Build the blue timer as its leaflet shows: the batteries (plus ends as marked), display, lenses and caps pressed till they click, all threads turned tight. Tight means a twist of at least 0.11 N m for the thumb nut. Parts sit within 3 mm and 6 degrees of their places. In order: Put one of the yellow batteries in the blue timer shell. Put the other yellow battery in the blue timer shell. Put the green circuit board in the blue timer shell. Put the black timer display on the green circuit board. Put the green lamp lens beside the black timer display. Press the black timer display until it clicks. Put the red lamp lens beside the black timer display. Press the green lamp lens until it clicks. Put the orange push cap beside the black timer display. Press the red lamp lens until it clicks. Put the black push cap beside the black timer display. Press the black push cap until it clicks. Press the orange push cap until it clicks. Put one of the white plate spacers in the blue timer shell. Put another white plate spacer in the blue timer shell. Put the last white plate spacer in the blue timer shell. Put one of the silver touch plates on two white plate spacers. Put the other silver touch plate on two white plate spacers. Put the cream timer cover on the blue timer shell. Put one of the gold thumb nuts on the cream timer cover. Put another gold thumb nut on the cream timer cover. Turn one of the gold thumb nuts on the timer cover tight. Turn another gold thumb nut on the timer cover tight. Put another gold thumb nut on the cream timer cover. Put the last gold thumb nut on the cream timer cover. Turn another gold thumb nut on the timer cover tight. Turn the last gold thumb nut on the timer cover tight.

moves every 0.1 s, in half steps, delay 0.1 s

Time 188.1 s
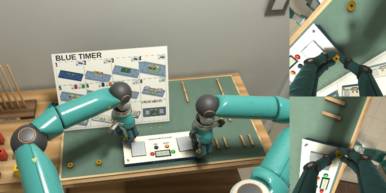C548 R552734394502600497535496407008t500487646i512513647m488512646e625681390 L485732406501600498425502566008t500512645i512487646m488487647e427673360

R504500498502614499500t500513494i500490496m500491496 L503500501499614498500
R502500499500614500500t500512495i500491497m500492497 L503500501499614498500
R502500499500614500500t500513494i500490496m500491496 L502500499502614499500e504506503
R502500499500614500500t500511495i500491497m500492497 L502500499502614499500
R501498497500614500500t500510496i500492497m500493497 L502498499500614500500
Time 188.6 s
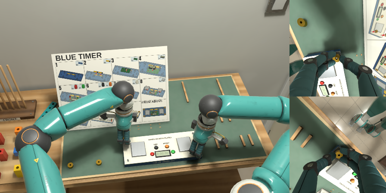C548 R553734394499600497443497418008t500488646i512513647m488512646e628678387 L486732407499600497511503599008t500512645i512487646m488487647e428676362

R499500498500614500500t500511495i500491496m500492497e502490495 L501500497500612500500
R499500498502614499500t500511496i500491497 L501500497502612499500
R499498498502614499500t500512495 L501500497500614500500
R499500498500614500500i500490496m500491496 L501500497500614500500
R499500498500616500500t500514494i500489496m500490496e500494500 L499500498500614500500
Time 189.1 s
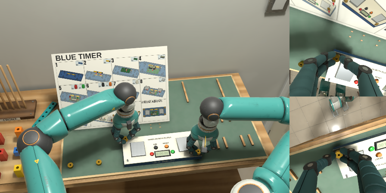C548 R553734393499600500403499523008t500487646i512513647m488512646e628677386 L486732406496600499596504527008t500512645i512487646m488487647e428679363

R499500498500616500500 L499500498499614498500
R497500499500614500500 L499500498500612500500
R497500499500614500500 L499500498502612499500e495502498
R497500499500614500500 L497500499499614498500
R498500501502614499500e491490504 L498498501499614498500
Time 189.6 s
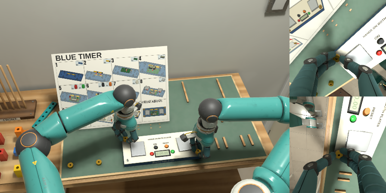C548 R553734393500600501464499593008t500487646i512513646m488512646e627676387 L486732405497600502577503436008t500512645i512487646m488487647e427681362

R498500501502616499500 L498500501500612500500
R498500501500616500500t500512495i500491497m500492497 L497500499502614499500
R499500503500614500500t500513494i500490496m500491496 L498500501502614499500
R499500503500610500500t500512495m500492497 L498500501500610500500
R501500502500590500500t500510496i500492497m500493498 L500498500500590500500
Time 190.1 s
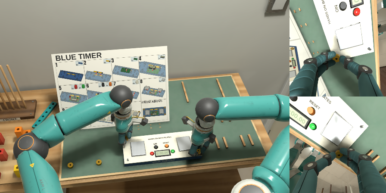C548 R552734393503600501573497568008t500487646i512513647m488512646e625675388 L486732406500600503471503404008t500512645i512487646m488487647e425684361

R500500500500564500500 L500500500500564500500
R500500500500536500500 L500500500500534500500
hold
hold
Rt500507497i500494498m500494498 L500498500t500490496i500508497m500509497
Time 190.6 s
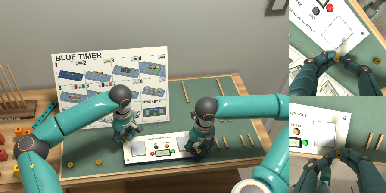C548 R552734393503600500594497533008t500487646i512513647m488513647e625675389 L486732406501600502435502424008t500512645i512487646m488487647e424685362

R500498500500496500500t500503499i500498499m500498499 L500496500500496500500t500496499i500503499m500503499
R501494497500476500500t500499500i500501500m500501500 L502494499500476500500t500501500i500499500m500499500
R501492497500450500500t500498500i500502500m500502500e501492497 L502492499500450500500t500502500i500498500m500498500e500484500
R501492497500420500500t500497500i500503500m500504500e505494496 L501492497498422501500t500503500i500497500m500497500
R501494497500396500500t500497500i500503500m500504500e503498496 L501494497498398501500t500503500i500496500m500497500
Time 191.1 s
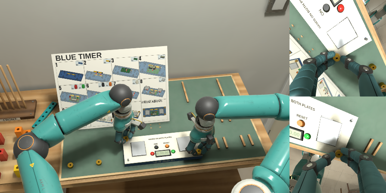C548 R552733393503600500586497550012t500485646i512515647m488514647e625674388 L486731406501600502451503413012t500515646i512486647m488485647e425684361

R502500499500386500500i500503500m500504500 L503500501500388500500t500503500
R503500501500384500500t500497500i500501500m500502500 L501500502501386502500i500498500
R502500499500384500500 L503500501500384500500
R502500499500384500500 L503500501500384500500t500501500
R503500501500384500500e507498492 L501502502500386500500
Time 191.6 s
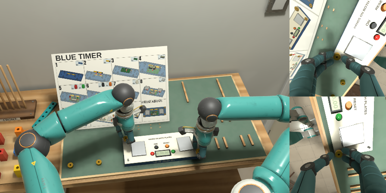C548 R553732393501600502500498600019t500481646i512518647m488518647e627675387 L486730406498600502550503413018t500518646i512482647m488483647e426681362

R503500501498384501500 L501500502500386500500
R501500502498384501500 L501500502498384501500e507486501
R502500504500384500500 L501500502498386501500
R502500504500384500500 L499500503500386500500
R501500502500384500500 L499500503501384502500
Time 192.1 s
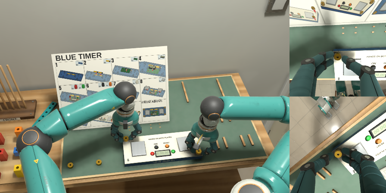C548 R553732393498600500406498535020t500481646i512518647m488518647e628676386 L486731406497600499599503514019t500518646i512482647m488483647e428678362

R499500503500384500500 L499500503501384502500
R499500503500384500500e495502504 L499500503500386500500
R498500501500386500500 L496500502500386500500
R498500501500384500500 L496500502500386500500e497484495
R498502501500384500500 L497500499500386500500
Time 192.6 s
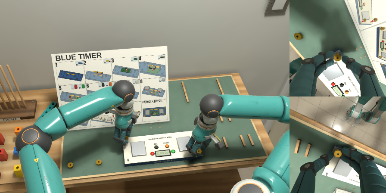C548 R553732393499600498419498442020t500481646i512518647m488518647e628677387 L486731407498600498543503590019t500518646i512482647m488483647e428676362

R498500501500384500500 L499498498500386500500
R498500501500384500500e490500507 L497500499500386500500
R498500501500384500500 L497500499498384501500
R497498499500384500500 L497500499498384501500
R497500499500384500500 L499498498500386500500
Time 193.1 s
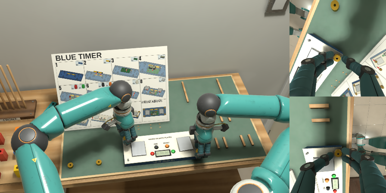C548 R553732394502600497526496404020t500481646i512518647m488518647e626679389 L485731406501600498431502573019t500518646i512482647m488483647e427673360

R497500499500386500500 L499500498500386500500e498476492
R499500498500390500500 L499500498500390500500
R499504498500408500500 L499502498500410500500
R499506498500434500500 L501506497500434500500
R500506500500464500500 L500506500500464500500
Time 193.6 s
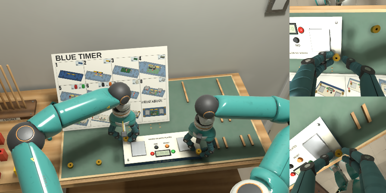C548 R552733393503600499594496467020t500481646i512518647m488518647e624682391 L485731406502600500401502486019t500518646i512482647m488483647e426668359

R500506500 L500506500
hold
hold
hold
R500500500500504500500t500507500i500494500m500495500 L500500500500504500500t500494499i500505500m500506499
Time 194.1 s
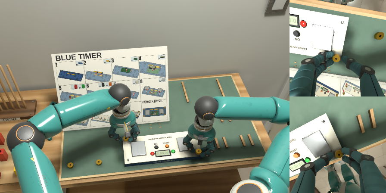C548 R552734393504600499597496476020t500481646i512518647m488518647e624683391 L485732406502600501403502476019t500518646i512482646m488483647e426668359

R501500502500506500500 L500500500500506500500
R501500502500508500500i500494500m500495500 L500500500500508500500t500494500m500506500
R500500500500514500500t500502499i500500499m500494500 L500500500500514500500t500495500i500505500m500500499
R500500500500532500500t500505498i500496498m500498499e501492497 L498500501500530500500t500498499i500502499m500503499
R500500500500552500500t500510496i500492497m500495498 L498502501500552500500t500493497i500505498m500507497
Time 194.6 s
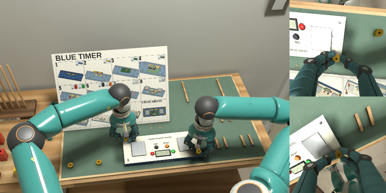C548 R552734393503600499595496469011t500486647i512514648m488514647e624683391 L485732406502600501401502483011t500514646i512486647m488485647e426668359

R501500502500580500500t500515494i500488496m500492496 L501502502500578500500t500489494i500509496m500512496
R503500501500602500500t500514494i500489496 L501500502500600500500t500491496i500508497m500510497
R503500501500612500500t500511495i500490496m500493497 L501500502500612500500t500491496
R503500501500614500500e507484490 L501500502500614500500
R503498501500614500500 L503500501500612500500t500490495i500508497m500510496
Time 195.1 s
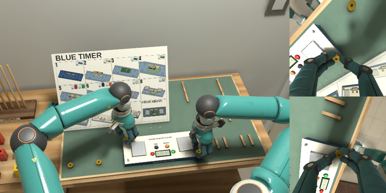C548 R553734394502600497535497407008t500488646i512513647m488512646e625681390 L485732406501600498425502566008t500512645i512487646m488486647e427672360

R504498498500614500500t500512494i500490496m500493497 L502500499500612500500t500491496i500507498m500509497
R504500498500614500500t500514494i500488496m500492497 L502500499500614500500t500489495i500507497e504506503
R502500499500614500500m500491496 L502500499502614499500t500490496i500506498m500508497
R502498499500614500500t500514494 L502500499502614499500m500509497
R501498497500614500500 L502500499500614500500m500508497
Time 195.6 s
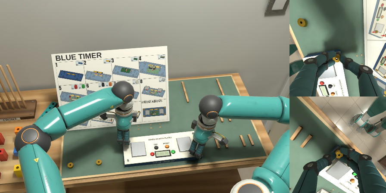C548 R553734394499600497434497425008t500488645i512514647m488512646e628679387 L486732407499600498522503598008t500513645i512488646m488486647e428675362

R501500497500614500500 L502500499500614500500
R499500498500614500500e498490496 L501500497500612500500
R499498498500614500500 L501500497500612500500t500489495i500507497m500509496
R499498498500614500500 L499500498500614500500t500490496i500506498m500508497
R499500498500616500500 L499500498499614498500t500489495i500507497m500509496e495504498
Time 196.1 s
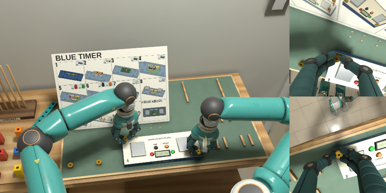C548 R553734393498600500403498523008t500488646i512513647m488512646e629677386 L486732406496600499596504527008t500513645i512488646m488487647e428679363

R496500497499616498500 L499500498499614498500t500490496m500508497
R496498497500614500500 L499500498502614499500i500506498
R497500499502614499500e491490504 L499500498502612499500
R498500501502614499500 L499500498500612500500
R498498501500614500500 L497500499500614500500
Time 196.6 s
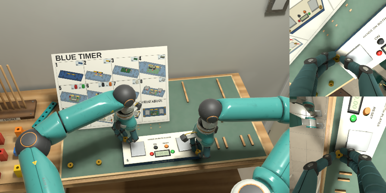C548 R553734392501600502475498597008t500488646i512513647m488512646e627676387 L486732406497600502570504429008t500513645i512488646m488487646e427681362

R498500501500616500500 L497500499500614500500t500489495i500507497m500509497
R498500501500616500500 L498500501500612500500t500487495i500508497m500510497
R498498501500614500500 L498500501499612498500t500486494i500509496m500511496
R499500503500610500500e495492503 L498500501500610500500e495502498
R501500502500590500500 L498500501500590500500
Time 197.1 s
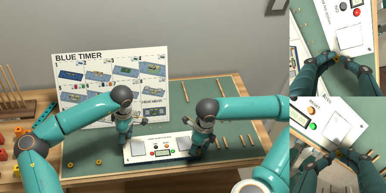C548 R552734393503600501573497568008t500488646i512513647m488512646e625676388 L486732405500600502471502404008t500512645i512488646m488487647e425684362

R501498502500566500500 L498500501500564500500
R500500500500536500500 L498500501500536500500t500491496i500506498m500508497
hold
L500500500
hold
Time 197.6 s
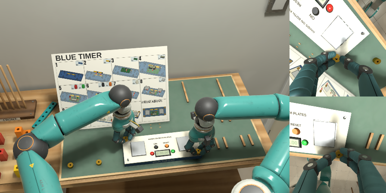C548 R552734393503600500594497533008t500488646i512513647m488512646e625675389 L485732406501600502435502424008t500513645i512488646m488487647e424684361

R502498499t500511495i500491496m500494498 Lt500493497i500505498m500506498
Rt500504499i500497499m500498500 L500498500t500498499i500502499m500502499
R500496500499496498500t500499500i500501500m500501500 L500496500500496500500t500501500i500499500m500499500
R502494499499476498500t500498500i500502500m500502500 L500494500500476500500t500502500i500498500m500498500
R502492499500452500500t500497500i500503500m500503500 L500492500500450500500t500503500i500497500m500497500
R501492497500424500500t500497500i500504500m500504500 L502494499500420500500t500503500i500497500m500497500
R501496497500400500500t500498499i500503500m500502500 L502498499498396501500m500498500
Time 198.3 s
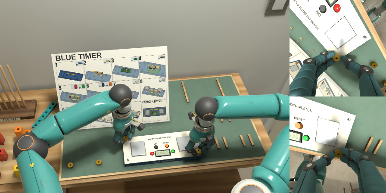C548 R552733393504600500589497545012t500485646i512515647m488513646e625675388 L486731406501600502446502416012t500515645i512486646m488485647e425683361

R502500499498390501500t500498500m500502500 L502500499498386501500t500502500
R502500499498388501500t500499499e507498492 L503500501500386500500i500499500e509486500
R502500499500388500500 L503500501500386500500t500501500
R502500499500388500500i500499499m500501500 L503498501500384500500
R503500501498388501500 L503502501500384500500
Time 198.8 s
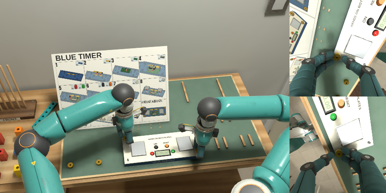C548 R553732393501600502504498600018t500482645i512518647m488517646e626675387 L486731406498600502550503414018t500518645i512483647m488483647e426680362

R503500501498388501500 L503500501501384502500
R503500501500388500500 L501500502501384502500e507486501
R501500502500388500500 L499500503500386500500
R501500502500388500500e503498496 L499500503500386500500
R501500502500388500500 L499500503500384500500
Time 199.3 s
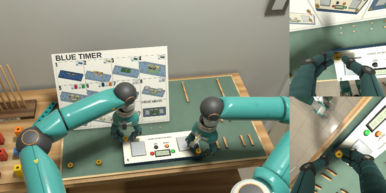C548 R553732393499600501415499552018t500482645i512517646m488517646e628677386 L486731406497600500600503505018t500518645i512483647m488483647e428678362

R500500504500388500500 L499500503500384500500
R499500503498388501500 L499498503500384500500e504486498
R499500503498390501500 L498500501500384500500
R499500503500390500500 L496500502500384500500
R498500501500388500500e493506508 L497500499498386501500
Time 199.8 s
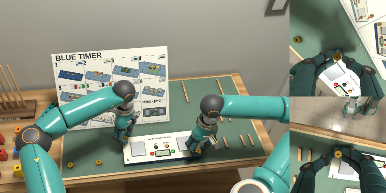C548 R553732393499600498413498452018t500482645i512517646m488517646e628678386 L486731407498600498541503591018t500518645i512483647m488483647e428675362

R498500501500388500500 L497500499498386501500
R498500501500388500500 L497500499500384500500
R498500501500388500500e491504509 L497500499501384502500e498478492
R498500501500388500500 L497500499501384502500
R497500499500392500500 L499500498500390500500
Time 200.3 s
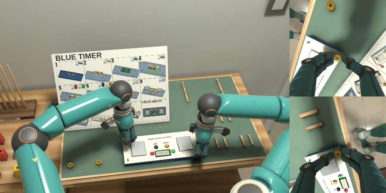C548 R553732394501600497500497400018t500482645i512517646m488517646e626680389 L485731406501600498438502578018t500518645i512483647m488483647e427671360

R497504499500412500500 L499502498500410500500
R497506499500436500500 L500504500500434500500
R500506500500466500500 L500506500500464500500
R500506500 L500506500
hold
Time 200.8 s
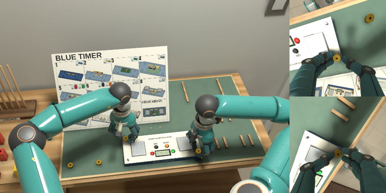C548 R552733394503600498565496424018t500482645i512517646m488517646e625682390 L485732406501600500401502517018t500518645i512483647m488483647e427669359

Rt500499501 L500502500
Rt500498501
hold
Rt500502501i500497500m500496500 Lt500496500i500504500m500505500
R502504499498504501500t500503501i500496500 L500500500500502500500t500495500i500505500m500506500
R502504499497506499500m500495500 L500500500500506500500t500495500
R502506499499510498500t500505500i500496500m500495500 L500500500500510500500i500505500m500501499
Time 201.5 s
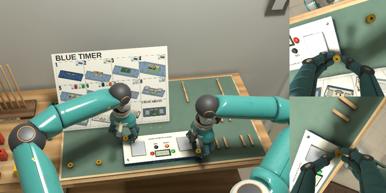C548 R552733394502600498565497424014t500484645i512516646m488515646e625682390 L485732406502600500401502517014t500516646i512485647m488484647e427669359

R500502500500514500500t500500499i500501500m500495500 L500500500500514500500i500501500m500503499
R502502499500530500500t500509497i500494498m500494498 L500500500500528500500t500489495i500507497m500510496
R502502499500552500500t500518491i500486494m500488494e506492495 L501500502500550500500t500481491i500514494m500517493
R503502501499582498500t500525487i500481491m500483491 L501500502500580500500i500513494
R504502500499606498500i500482492 L503500501500604500500
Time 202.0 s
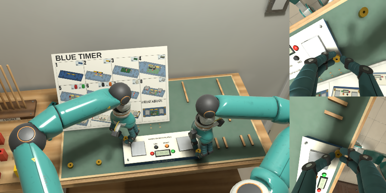C548 R552734394502600497545497411008t500486645i512513646m488511646e625681390 L485732406501600499409502541009t500514645i512489646m488486647e427670360

R504502498500614500500t500523488i500482492 L503500501499614498500i500508496m500517493
R504502498500616500500e512486488 L504498500499618498500i500507497
R503502496500618500500 L504500500500618500500t500480490i500509496m500519492
R503504496500616500500t500520490i500483493 L504498500500616500500t500478488i500511495m500521491
R503506496500604500500i500486494m500487494 L504498500500616500500t500476487i500513495m500523490e506504504
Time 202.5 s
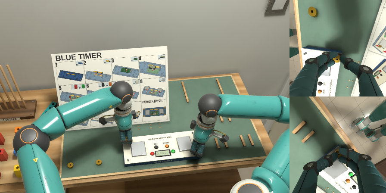C548 R553733394500600497444498417000t500493642i512510645m488509645e627679388 L485732407500600497490503599007t500513645i512491645m488486647e428675361

R503506496500592500500 L505500497502614499500
R500506496500576500500t500516491i500485493m500485493 L504500498502592499500
R500506496500562500500 L504500498500568500500i500511494m500524489
R501506497498556501500 L502498499500558500500t500479489i500509496m500522490
R501506497498556501500 L502498499499554498500t500483492i500506497m500519492
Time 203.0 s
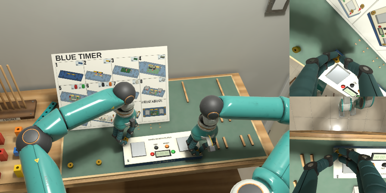C548 R553733393499600499401499484000t500493642i512510645m488509645e628678387 L486732406497600498573503568006t500512645i512492645m488485647e429677362

R499506498500554500500 L502498499500554500500t500484492i500505498
R499506498500554500500e499492498 L502500499500554500500
R499506498500554500500 L499500498500554500500
R498506496500556500500 L499498498502556499500
R498506496500556500500 L499498498500556500500
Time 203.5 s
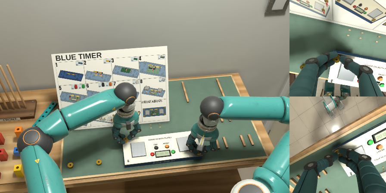C548 R553733393499600500406499535000t500493642i512510645m488509645e628676386 L487732406496600499597504523007t500513645i512492645m488486647e428679363

R499506498500554500500 L498500501500554500500
R499506498500554500500 L498500501500554500500
R498506496500554500500 L497498499499554498500t500481490i500508496m500520491
R498506496500554500500 L497498499499554498500t500478489i500510496m500522490e494498496
R498506496500554500500 L497500499500554500500t500476487i500511495m500523489
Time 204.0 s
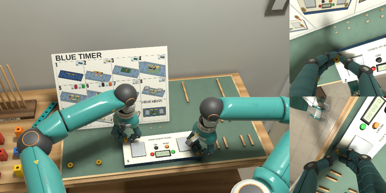C548 R553733393500600501437499578000t500493642i512510645m488509645e628676386 L487732406497600500596503471007t500513645i512492645m488486647e428680362

R497506499500554500500 L497500499502554499500
R497506499500556500500 L496500500500556500500
R497506499500556500500 L496498502500556500500
R497506499500554500500 L498498501500554500500i500513494m500521490
R497506499500554500500 L497500499500554500500i500515493
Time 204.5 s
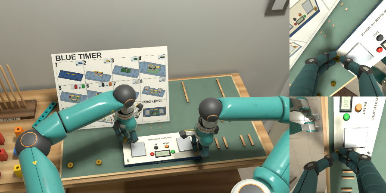C548 R553733393501600502484498599000t500493642i512510645m488509645e627676387 L487732405498600502568503427006t500512644i512489646m488488646e427681362

R497506499500552500500 L498500501500552500500
R497506499500540500500 L498500501500540500500i500517492
R497506499500526500500 L498504501500526500500t500481491m500518491
R497506499500520500500 L500506500500520500500
R497506499500520500500e496492500 L500506500500518500500
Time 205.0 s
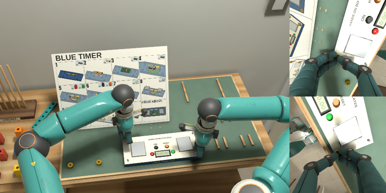C548 R553733393501600502524498597000t500493642i512510645m488509645e626676388 L486731405499600502534503406000t500507642i512490646m488490646e426681362

R500500500500498500500e500502500 L500500500500498500500
Re500504500 Lt500483491i500516492m500517492
hold
hold
hold
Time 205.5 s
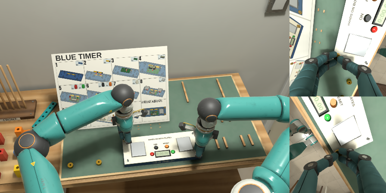C548 R553733392502600502527498596000t500493642i512510645m488509645e626676388 L486731405499600502531503405000t500507643i512490646m488491646e426682362

Lt500483490
L501500502t500487493i500512494m500512494
L501496502t500499499i500502498m500502498
L501494502t500509502i500494500m500494500
L500488500t500512503i500492501m500491501
L500484500t500512503i500491502m500490502
L500488500t500506501i500495501m500495501
hold
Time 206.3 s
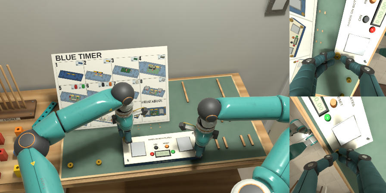C548 R553733392501600502527498596000t500493642i512510645m488509645e627676387 L486729406499600503531503405016t500517645i512484646m488484646e426680362

hold
hold
L498500501500480500500
L498498501500456500500
L498496501498428501500
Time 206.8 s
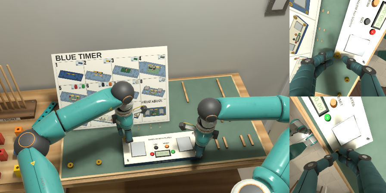C548 R553733392501600502527498596000t500493642i512510645m488509645e627676387 L486728406498600502541503409020t500519645i512482646m488482646e426680362

L500498500498404501500
L501500502500394500500
L501500502500392500500
L500500500498392501500e504484500
L500500500498392501500
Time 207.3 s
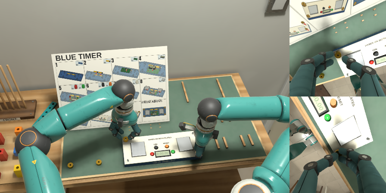C548 R553733392502600502527498596000t500493642i512510645m488509645e627676387 L486728406497600500598503478020t500519645i512482646m488482646e427678362

L498500501501390502500
L500500500500390500500
L500500500498392501500
L498500501498392501500
L500500500500392500500
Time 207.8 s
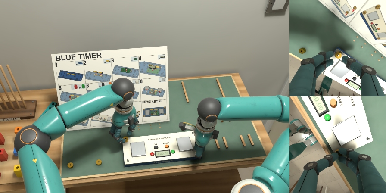C548 R553733392501600502527498596000t500493642i512510645m488509645e627676387 L486728406498600497569503572020t500519645i512482646m488482646e428675362

L500500500501390502500e500482496
L498500501499390503500
L498498501498392501500
L500498500500392500500
L500500500500390500500
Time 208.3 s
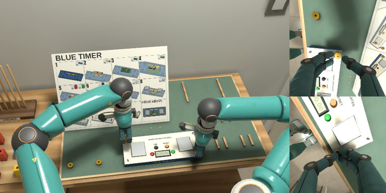C548 R553733392501600502527498596000t500493642i512510645m488509645e627676387 L486727406500600497473503596020t500519645i512482646m488482646e427672361

L500502500500390500500
L500500500500392500500e498478492
L500498500498392501500
L500498500498394501500
L498498501501414502500
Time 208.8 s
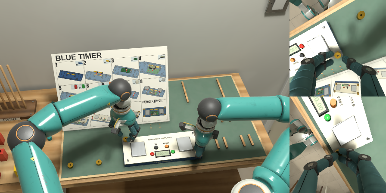C548 R553733392501600502527498596000t500493642i512510645m488509645e627676387 L486727406502600499404502526020t500519645i512482646m488482646e427667359

L498496501501438502500
L498496501500466500500
hold
hold
L500502500500500500500
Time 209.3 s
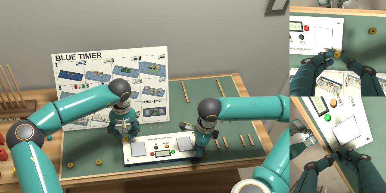C548 R553733392501600502527498596000t500493642i512510645m488509645e627676387 L485727406502600501401502487020t500519645i512482646m488482646e427665358

hold
L500500500
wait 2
L502510499
L501522497
L499528498
L500522500
L500514500
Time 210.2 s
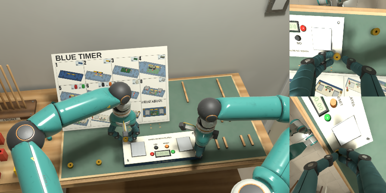C548 R553733392501600502527498596000t500493642i512510645m488509645e627676387 L485731406501600501401502487020t500519645i512482646m488482646e427666358

hold
L500502500
Li500499501
hold
hold
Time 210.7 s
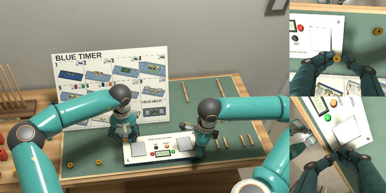C548 R553733392501600502527498596000t500493642i512510645m488509645e627676387 L485732406502600501401502487019t500519645i512483646m488482646e427667359

hold
Li500498501
Li500498502
L500502500500502500500t500496500i500503501m500505500
L500502500500504500500i500504500
L500502500500508500500t500496500i500505500
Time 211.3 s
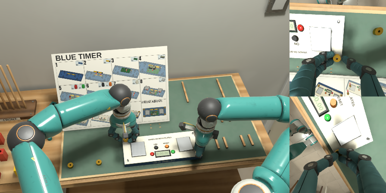C548 R553733392501600502527498596000t500493642i512510645m488509645e627676387 L485732406502600501401502488018t500518645i512484647m488483646e427667359

L500500500500510500500t500496500i500501500m500500499
L498500501500520500500t500495498i500504498m500504498
L499500503500538500500t500484493i500512495m500513495
L501500502500552500500t500475486i500521490m500521491
L501500502500554500500t500474485i500522489m500522490
